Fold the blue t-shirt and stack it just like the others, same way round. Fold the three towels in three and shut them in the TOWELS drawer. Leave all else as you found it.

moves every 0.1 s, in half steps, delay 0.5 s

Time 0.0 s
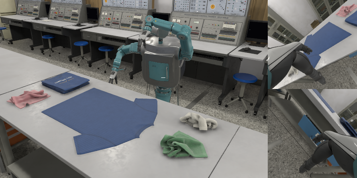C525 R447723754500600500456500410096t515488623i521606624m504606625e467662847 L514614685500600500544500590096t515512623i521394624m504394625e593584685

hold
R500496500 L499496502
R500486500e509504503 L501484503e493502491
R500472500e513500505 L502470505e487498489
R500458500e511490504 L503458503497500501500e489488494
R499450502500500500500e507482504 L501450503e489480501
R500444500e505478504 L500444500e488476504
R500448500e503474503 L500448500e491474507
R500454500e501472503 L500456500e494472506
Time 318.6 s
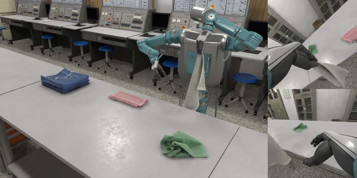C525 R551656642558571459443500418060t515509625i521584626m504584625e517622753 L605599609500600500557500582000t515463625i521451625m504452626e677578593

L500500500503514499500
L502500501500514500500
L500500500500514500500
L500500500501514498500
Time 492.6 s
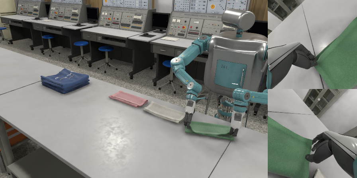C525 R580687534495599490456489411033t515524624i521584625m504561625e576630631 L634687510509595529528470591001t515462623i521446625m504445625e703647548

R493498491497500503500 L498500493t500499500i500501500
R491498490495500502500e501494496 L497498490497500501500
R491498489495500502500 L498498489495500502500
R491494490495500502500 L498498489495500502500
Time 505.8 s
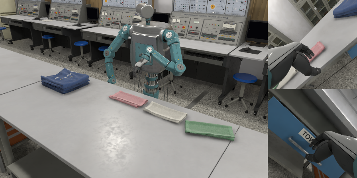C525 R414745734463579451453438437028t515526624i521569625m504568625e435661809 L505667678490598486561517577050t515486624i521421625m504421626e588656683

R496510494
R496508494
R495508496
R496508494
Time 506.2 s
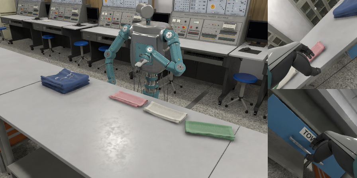C525 R413747733463579450453438437028t515526624i521569625m504568625e437662806 L505667678490598486561517577050t515486624i521421625m504421626e588656683

R498510495
R496510494
R496510494
R496510494
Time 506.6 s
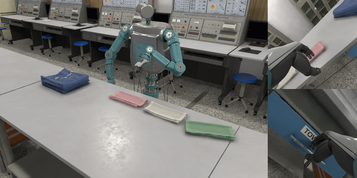C525 R412749732463579450453438437028t515526624i521569625m504568625e439663804 L505667678490598486561517577050t515486624i521421625m504421626e588656683

R496510494
R496510494
R497506497
hold
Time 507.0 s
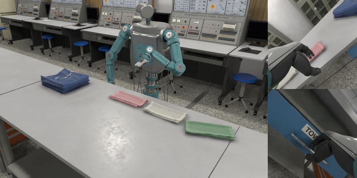C525 R411751730463579450453438437028t515526624i521569625m504568625e441665802 L505667678490598486561517577050t515486624i521421625m504421626e588656683

Rm500502500
hold
Rm500503500
Rt500504500i500496500m500497500
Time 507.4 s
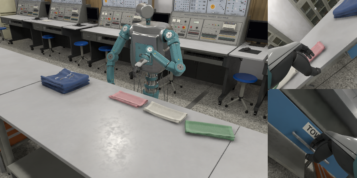C525 R411753730463579450453438437027t515526624i521569625m504567625e444666799 L505667678490598486561517577050t515486624i521421625m504421626e588656683

Rm500497501
Rt500504500i500496500m500497501
Rt500504500i500496500m500496500
Ri500496500m500495500
Rt500503500i500496500m500495500
Rt500503500i500495500m500495500
Rt499503500i500495500m500495500
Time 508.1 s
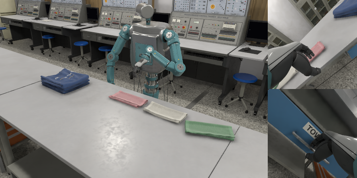C525 R410753729463579450453438437020t516529624i521565625m504564625e444666799 L505667678490598486561517577050t515486624i521421625m504421626e588656683

Rt499503500i500495500m500495500
Rt500504500i500495500m500495500
Rt500504500i500495500m500495500
Rt500504500i500495500
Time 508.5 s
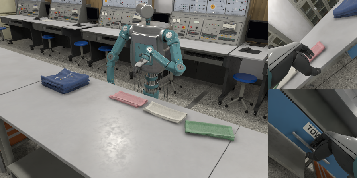C525 R410753730463579450453438437010t516533624i521559625m504558625e444666799 L505667678490598486561517577050t515486624i521421625m504421626e588656683

Rt500504500i500496500
Rt500504501i500499500
R500502500t500504500i500499499
Rt500505498i499492497m500497499
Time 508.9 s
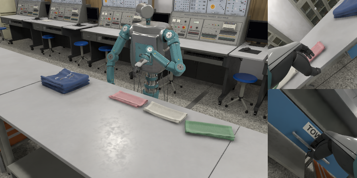C525 R410753730463579450453438437000t515537624i521554626m504552626e444666799 L505667678490598486561517577050t515486624i521421625m504421626e588656683

Rt502518492i498484494m500493497
Rt504528484i497477489m501490494
Rt504530483i498476488m501490494
Rt504530484i498475487m501491495
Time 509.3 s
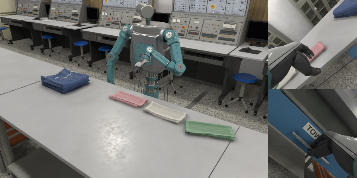C525 R410753729463579451453438437000t515541625i521553626m504550625e444666799 L505667678490598486561517577050t515486624i521421625m504421626e588656683

hold
hold
Ri497476488
hold
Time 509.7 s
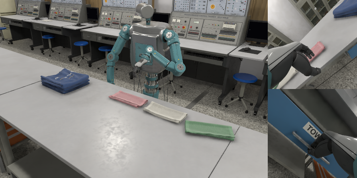C525 R410753729463579451453438437000t516543623i521551626m505546623e444666798 L505667678490598486561517577050t515486624i521421625m504421626e588656683

hold
Ri497475487
hold
hold
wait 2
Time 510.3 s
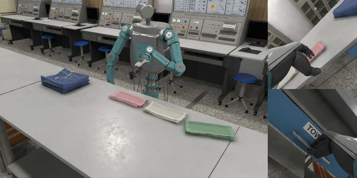C525 R410753729463579451453438437000t515543623i521551626m503544623e444666798 L505667678490598486561517577050t515486624i521421625m504421626e588656683

R503498503
R504498506
R506500508
R508500513
R511498517
R514498520
R516500522
R519500525
R521498531
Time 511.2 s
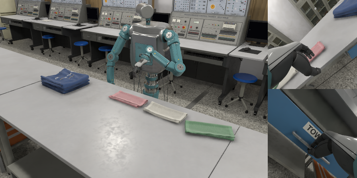C525 R411753730463579450453438437000t515543623i521551626m503544623e444666799 L505667678490598486561517577050t515486624i521421625m504421626e588656683

R524498534
R524500534
R526500536
R529498540
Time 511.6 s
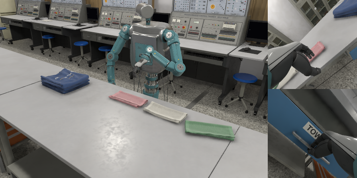C525 R413753733463579450453438437000t515543623i521551626m503544623e443666802 L505667678490598486561517577050t515486624i521421625m504421626e588656683

R528498541
R529500540
R527498539
R528498541
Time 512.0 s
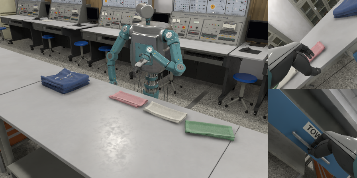C525 R418753739463579450453438437000t515543623i521551626m503544623e442666807 L505667678490598486561517577050t515486624i521421625m504421626e588656683

R528498541
R529500540
R527500539
R526498541
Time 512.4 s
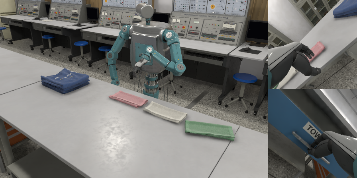C525 R423753746463579450453438437000t515543623i521551626m503544623e442666813 L505667678490598486561517577050t515486624i521421625m504421626e588656683

R528498541
R528500541
R528498541
R528498541
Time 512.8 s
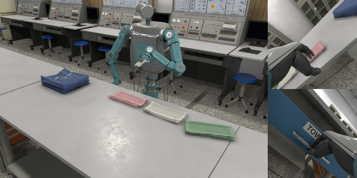C525 R428753753463579450453438437000t515543623i521551626m503544623e443666817 L505667678490598486561517577050t515486624i521421625m504421626e588656683

R526498541
R526498541
R528498541
R526500541
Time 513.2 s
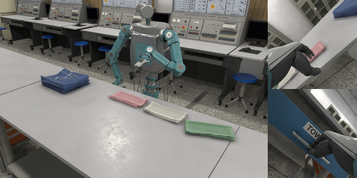C525 R433753759463579450453438437000t515543623i521551626m503544623e444666822 L505667678490598486561517577050t515486624i521421625m504421626e588656683

R525498538
R522498535
R519498532
R514498526
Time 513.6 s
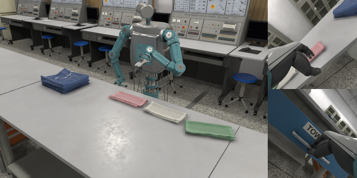C525 R439753767463579450453438437000t515543623i521551626m503544623e446666825 L505667678490598486561517577050t515486624i521421625m504421626e588656683

hold
hold
hold
hold
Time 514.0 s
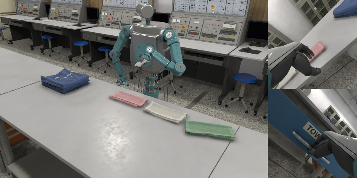C525 R443753772463579450453438437000t515543623i521551626m503544623e447666828 L505667678490598486561517577050t515486624i521421625m504421626e588656683

R504498512
R507498515
R509498518
R509498518
R509498518
R510498520
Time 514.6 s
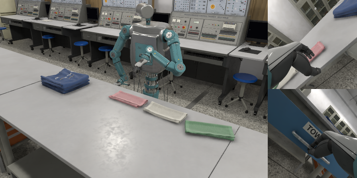C525 R443753773463579450453438437000t515543623i521551626m503544623e448666829 L505667678490598486561517577050t515486624i521421625m504421626e588656683

R510498520
R511498518
R509498518
R509498518
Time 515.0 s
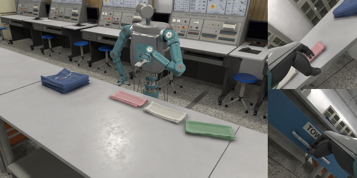C525 R445753775463579450453438437000t515543623i521551626m503544623e448666830 L505667678490598486561517577050t515486624i521421625m504421626e588656683

R509498518
R509498518
R508498520
R510498520
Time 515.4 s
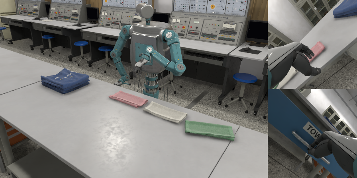C525 R446753777463579450453438437000t515543623i521551626m503544623e449666831 L505667678490598486561517577050t515486624i521421625m504421626e588656683

R510498520
R509498518
R509498518
R509498518
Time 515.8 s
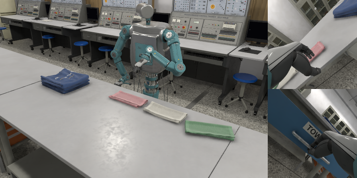C525 R448753779463579450453438437000t515543623i521551626m503544623e450666831 L505667678490598486561517577050t515486624i521421625m504421626e588656683

R508498520
R509498518
R509498518
R510498520
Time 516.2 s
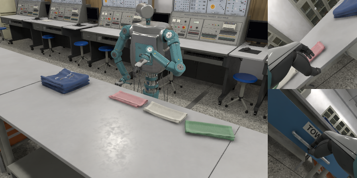C525 R449753781463579450453438437000t515543623i521551626m503544623e451666832 L505667678490598486561517577050t515486624i521421625m504421626e588656683

R510498520
R508498520
R509498518
R509498518
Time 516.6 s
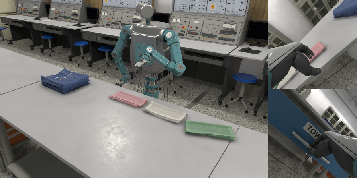C525 R451753783463579450453438437000t515543623i521551626m503544623e452666833 L505667678490598486561517577050t515486624i521421625m504421626e588656683

R509498518
R508498520
R510498520
R510498520
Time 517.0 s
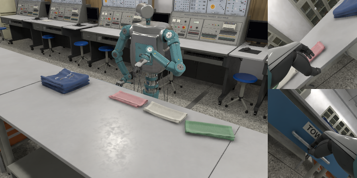C525 R452753785463579450453438437000t515543623i521551626m503544623e453667834 L505667678490598486561517577050t515486624i521421625m504421626e588656683

R509498518
R509498518
R509498518
R508498520
